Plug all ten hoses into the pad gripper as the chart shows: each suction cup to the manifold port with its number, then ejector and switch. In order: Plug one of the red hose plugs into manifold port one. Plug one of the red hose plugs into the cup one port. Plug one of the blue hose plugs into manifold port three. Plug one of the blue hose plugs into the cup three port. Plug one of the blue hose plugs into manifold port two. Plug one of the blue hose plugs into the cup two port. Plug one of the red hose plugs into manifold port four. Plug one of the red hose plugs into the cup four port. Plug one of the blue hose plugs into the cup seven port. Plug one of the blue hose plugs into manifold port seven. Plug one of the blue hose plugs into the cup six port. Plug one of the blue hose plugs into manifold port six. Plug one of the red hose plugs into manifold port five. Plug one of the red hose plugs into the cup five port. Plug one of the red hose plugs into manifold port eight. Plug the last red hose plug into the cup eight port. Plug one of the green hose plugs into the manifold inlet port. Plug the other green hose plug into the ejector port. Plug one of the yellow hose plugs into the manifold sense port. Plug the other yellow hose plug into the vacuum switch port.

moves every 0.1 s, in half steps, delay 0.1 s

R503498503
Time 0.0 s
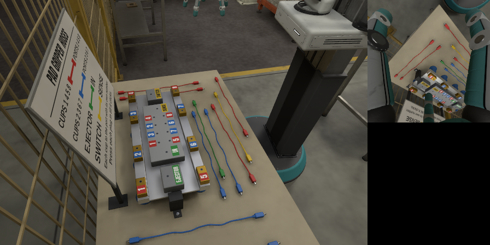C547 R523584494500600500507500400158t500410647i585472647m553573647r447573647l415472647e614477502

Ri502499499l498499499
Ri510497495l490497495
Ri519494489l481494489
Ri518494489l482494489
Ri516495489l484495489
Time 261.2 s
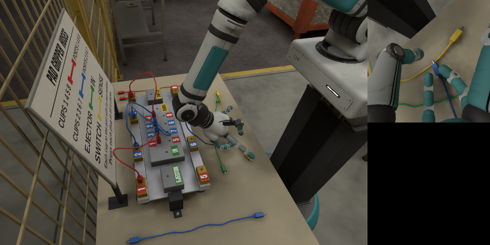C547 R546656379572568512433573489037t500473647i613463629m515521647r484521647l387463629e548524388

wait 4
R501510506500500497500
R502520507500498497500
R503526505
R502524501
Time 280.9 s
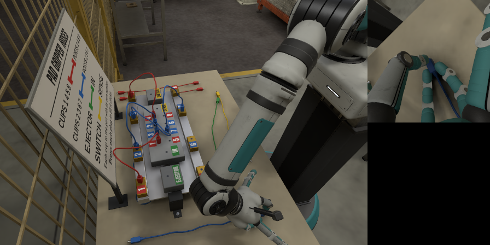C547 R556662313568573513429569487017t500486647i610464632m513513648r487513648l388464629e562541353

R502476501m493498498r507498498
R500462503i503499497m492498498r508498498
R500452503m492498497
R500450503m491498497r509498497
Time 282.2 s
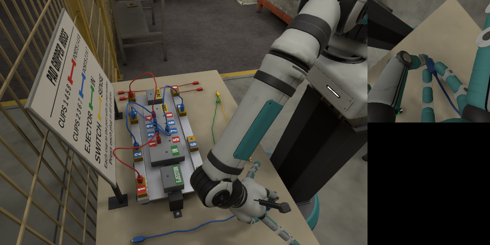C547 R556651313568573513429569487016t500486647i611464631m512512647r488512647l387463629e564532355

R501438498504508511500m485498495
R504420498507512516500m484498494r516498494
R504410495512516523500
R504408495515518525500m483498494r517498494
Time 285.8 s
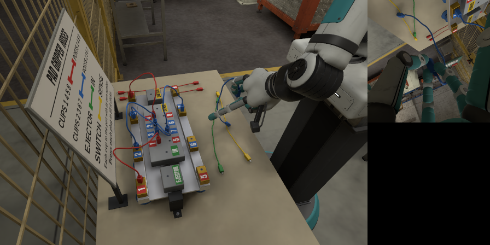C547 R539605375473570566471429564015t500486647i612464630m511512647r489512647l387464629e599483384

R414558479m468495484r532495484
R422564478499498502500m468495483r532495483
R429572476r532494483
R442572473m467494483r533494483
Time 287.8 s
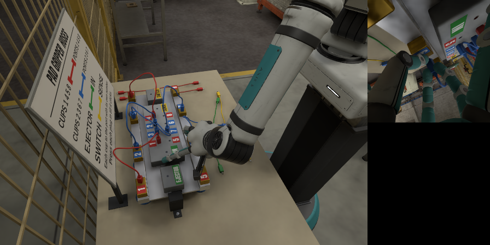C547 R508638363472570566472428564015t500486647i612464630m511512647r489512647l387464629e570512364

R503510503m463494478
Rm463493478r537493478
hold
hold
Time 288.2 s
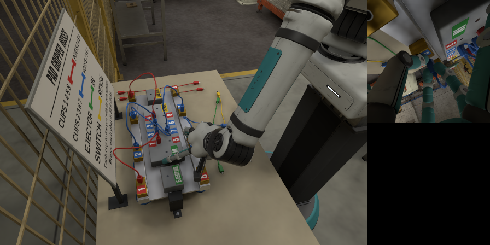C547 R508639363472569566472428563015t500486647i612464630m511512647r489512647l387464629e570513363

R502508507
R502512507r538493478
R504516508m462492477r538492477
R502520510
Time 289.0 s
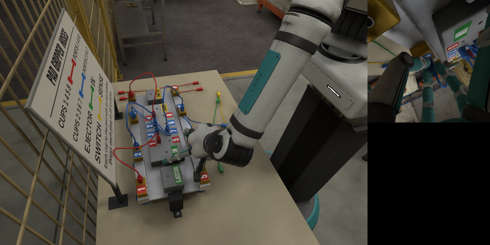C547 R508640363471569566472428563012t500491644i612464630m511512647r489512647l387464629e569514362

R503508505t500490504r538491476
R503500505t500489505
R503500505t500489505r538491476
Rt500489506m462491476r538491476
Rt500488506
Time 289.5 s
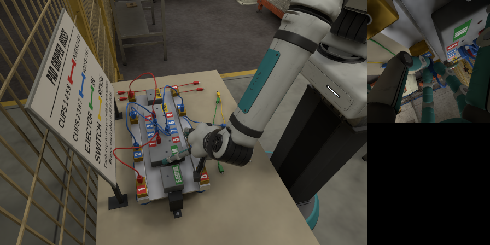C547 R508640364472570566472428564012t500489644i612464630m511511647r489511647l387464629e570514363

Rt500487506
R503502503t500493504i501500499m476496489r524496489
Rt500497502i500500499m491499497r509499497l501500501
R502500501i499500500m495499499r505499499l502501502
Rt500497501m496499499r504499499l503501503
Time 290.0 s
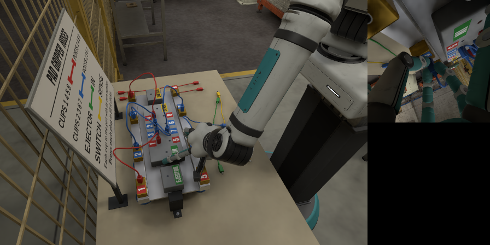C547 R508640363472570566472428564013t500490645i611464631m512512647r488511647l387464629e570513363

Ri502499498
Rt500495501m497501498r504501498l501500501
Rt500491502i502500498m499504499r501504499l499499499
Rt500488502m501506499r500506499l498499498
Rt500487503i502500498m501506499r500507499
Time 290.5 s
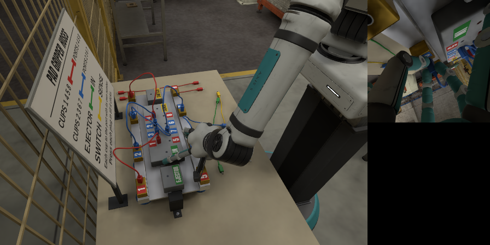C547 R508640363472570566472428564016t500489644i610464632m513513647r487513647l389464631e570513363

Rt500486504m501506499r500506499
Rt500485505i503499497
Rt500484506i504499497m500501501r501503500
Rt500483506i504499496r500501500
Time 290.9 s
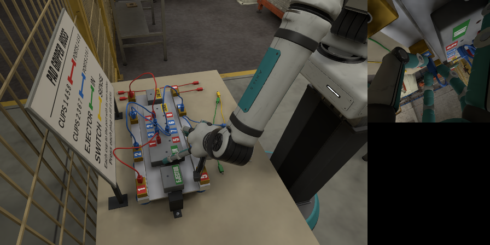C547 R508640363472570566471428564026t500485642i609464632m514519646r486519646l388463629e570513363

Rt500482507i504500496r500499500
Rt500478507i502500498m501501500r498501500
R503502503t500476507
R503498503t500474508
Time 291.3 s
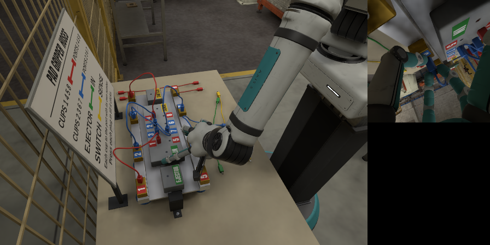C547 R508639364472570566472428564027t500483643i613464629m514519647r486520646l388463629e570513363

R504492501t500474508
R504484501t500475507i499500501
R505466497t500477506
R508450491
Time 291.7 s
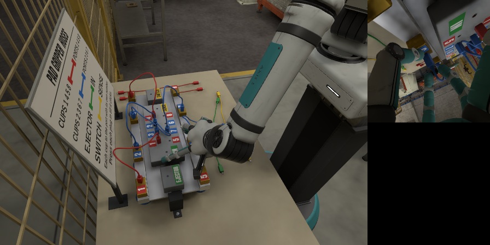C547 R508636363472570566472428564037t500472647i613463628m515521647r485521646l388463629e571511364

R510438485t500491502
R512432482t500512498
R514432480t500518496
R512438482t500517496
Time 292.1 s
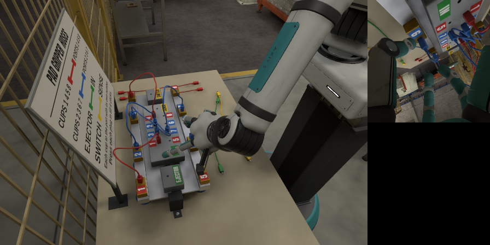C547 R510625360472570566472429564047t500457651i613464629m515521647r485521646l387463629e576504366

R509462489
R503486497
hold
hold
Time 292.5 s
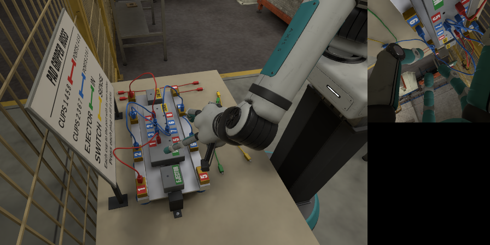C547 R511616357472570566471428564036t500473647i613464629m515521647r485521646l387463629e579501368

R507498508497496497500t500499500m502502500r499501501
R511496514497492495500t500498500m502503500r498502501
R518496525496486489500r498502500
R523496532493480484500
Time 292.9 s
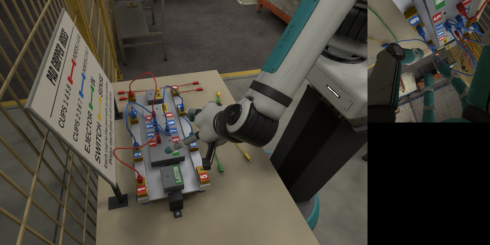C547 R512616358472571564468430564038t500473647i613464629m516522647r484522647l387463629e580499369

R525496539491474480500t500499500
R527494543490472477500
R530494545490472477500
R532494544489472476500
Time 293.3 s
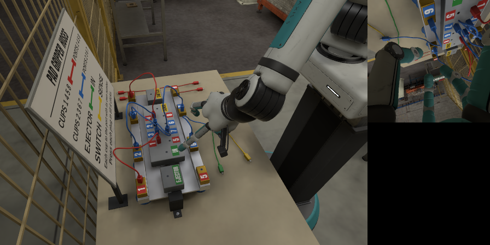C547 R517616365472579555448439560042t500471647i613463629m517523647r483523646l387463629e585491377

R530496542489470476500
R529496544489472478500
R529496544489472478500
R528498541490472477500
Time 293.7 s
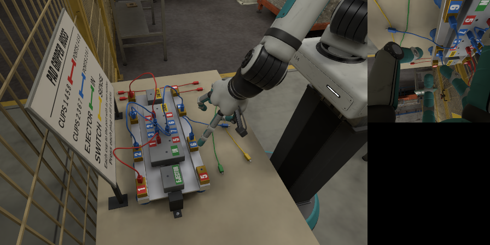C547 R524616373475587542427454551042t500471647i613463629m517523647r483523646l387463629e592484388

R527504540490470477500
R524514537490470477500
R522522536490472477500
R520528532490472477500
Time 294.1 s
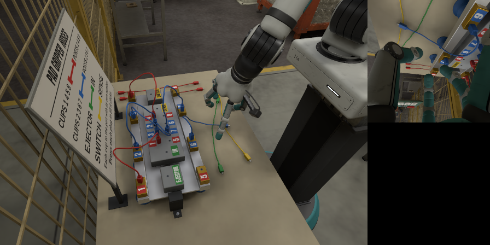C547 R529617381482594531411472535042t500471647i613463629m517523647r483523646l387463629e596480396

R519534531490472477500
R519536531490470477500
R519534531490470477500
R519534531489470476500
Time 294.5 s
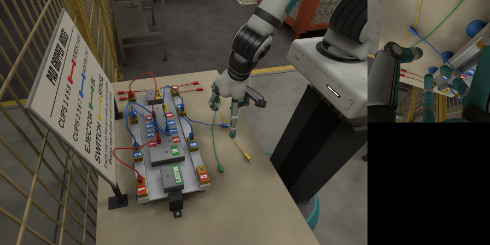C547 R534624387493597521402490517042t500471647i613463629m517523647r483523646l387463629e592481399

R519536531489470476500
R517536529490472477500
R519536528490472477500
R519536528489470478500
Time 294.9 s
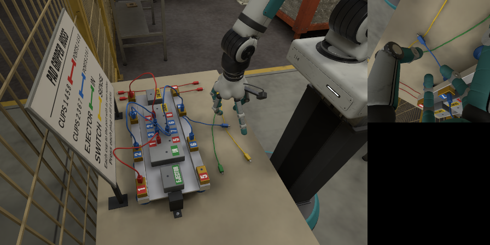C547 R538632392507599513400508496042t500471647i613463629m517523647r483523646l387463629e585484401

R519536531489470478500
R519536531490470477500
R520538529492472478500
R520542529492474481500
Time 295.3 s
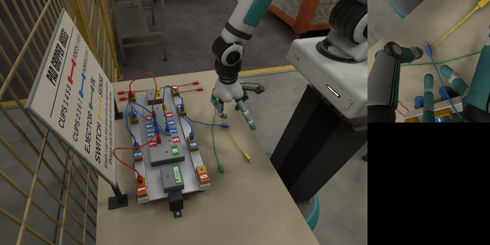C547 R542640398521597509406523473042t500471647i613463629m517523647r483523646l387463629e575489403

R520548526494480485500
R515550523496486489500
R510540516
R507528508498498499500
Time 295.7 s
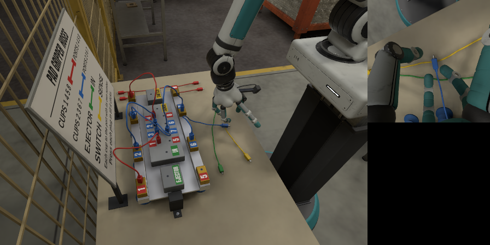C547 R546650403531595508415532458042t500471647i613463629m517523647r483523646l387463629e565497404

R505514504
hold
hold
hold
R500498500501502498500
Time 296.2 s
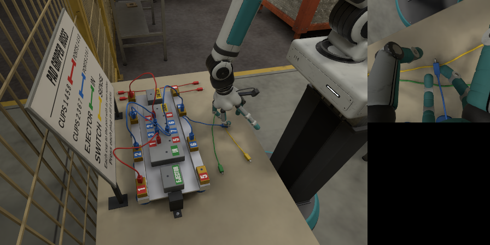C547 R547654404532594508416532457042t500471647i613463629m517523647r483523646l387463629e562500404

R500496500504506495500
R497494500506512489500
R494494498509518486500
R493494497509522482500
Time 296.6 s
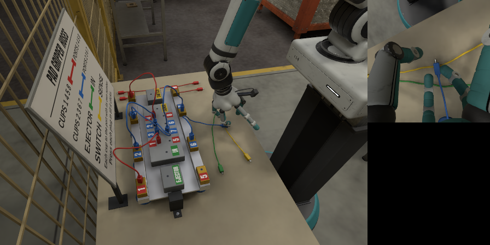C547 R547654404536593509415537462042t500471647i613463629m517523647r483523646l387463629e561501404

R493496497512524479500
R493498497513524477500
R493502497512524479500
R493504497512522482500
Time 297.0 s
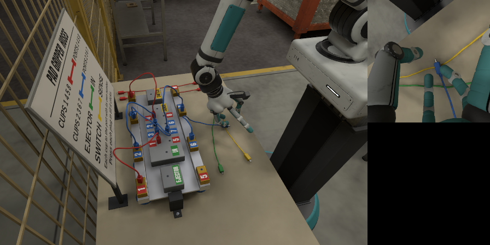C547 R545653403551586509417552480042t500471647i613463629m517523647r483523646l387463629e556507403

R494506498510520485500
R497506497507514488500
R500504500503508493500
R500500500501504496500
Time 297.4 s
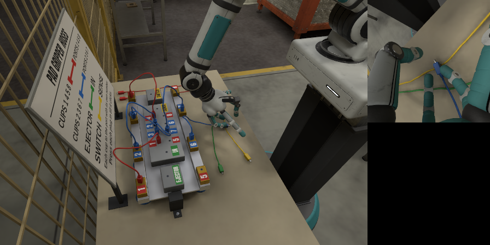C547 R544654402562578507422562496042t500471647i613463629m517523647r483523646l387463629e550514404

hold
hold
hold
R502510507493500502500
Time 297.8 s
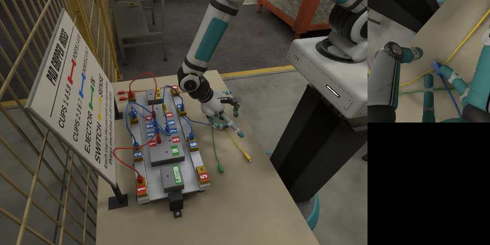C547 R544654402564577506423564498042t500471647i613463629m517523647r483523646l387463629e550515404

R502520510485502503500
R502524507
R500522503494500501500
R498518499
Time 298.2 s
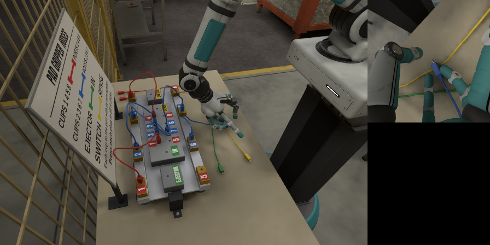C547 R544658402563578500422563494042t500471647i613463629m517523647r483523646l387463629e548517406

R500510500t500502500m499498500r501499500
R499504502t500505500m497495500r503496500
R499504502t500505500
R496504502t500505500m496495500r503496500
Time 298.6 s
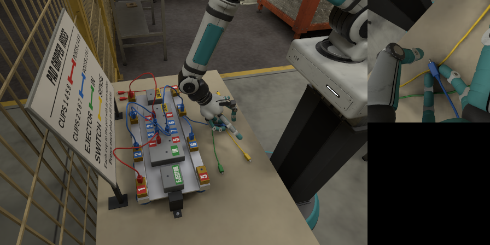C547 R543661402563578500422563493036t500474647i613463629m515521647r484522647l387463629e547519406

R496504502t500505500m496495500r503496500
Rt500505500m496495499r503496500
Rt500505500m499500499r500501500
Rt500505500m500501499
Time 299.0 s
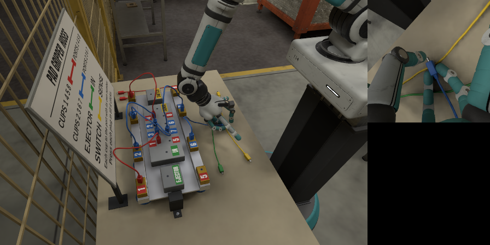C547 R542662402563578500422563493026t500480647i613463629m513516647r486518647l387463629e546520406

Rt500505500
Rt500505500
Rt500505500r501500500
Rt500505500
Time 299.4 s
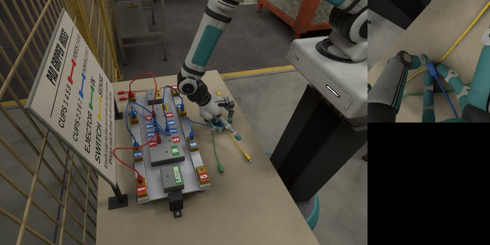C547 R543662402563578500422563493024t500486647i613463629m513517647r485520647l387463629e546520406

Rt500505500
Rt500505500
Rt500506500
Rt500502498m498498499r502498499
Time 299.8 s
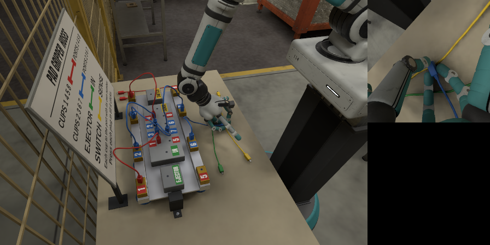C547 R542662402563578500422563493020t500492647i613463629m513517647r486519647l387463629e546520406

Rt500502497i499500501m497497498r503496498l501500501
Rt500498498m497496499r504496499
Rt500494501i500500501m496496500r505495500l501500500
R502498501t500491502i501500499r505495500l500500499
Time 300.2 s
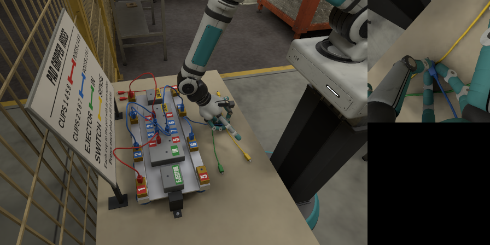C547 R542662402563578500422563493015t500494645i612463630m513515646r487517646l388463630e546520406

R502496501m495497500r505495500l499500499
R502492501r506495499
R502488501i502499498m494498499
R502478501i503499497m493498498r507496497
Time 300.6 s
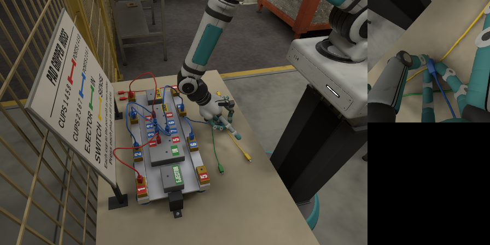C547 R542661402563578500422562493017t500486646i611464631m513512648r487513649l387463629e547520406

R502466501m492498498r508496497
R502452501m492498497r509496496
R502450501m491498497
R502468501m490499497r510497496
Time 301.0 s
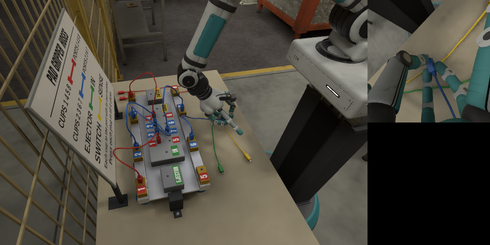C547 R543653402562578500422562493016t500486646i612464630m512511648r488512648l387463629e550515407

R502488501r511497495
Rm489499496
Rm488499496r512497495
Rr512497495
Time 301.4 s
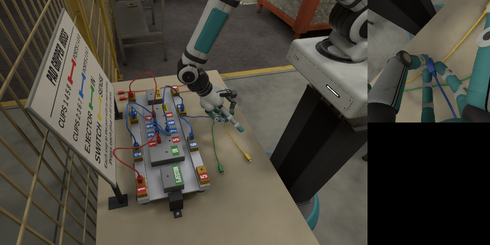C547 R542650402563578500422562493015t500486646i612464630m512511648r488511648l387463629e552512407

Rm487500496r513497495
R500494500499498502500m487500495r513497494
R496486499498496506500m486500495r514497494
R488472498493490512500m485500495r515498494
R483460496489486517500
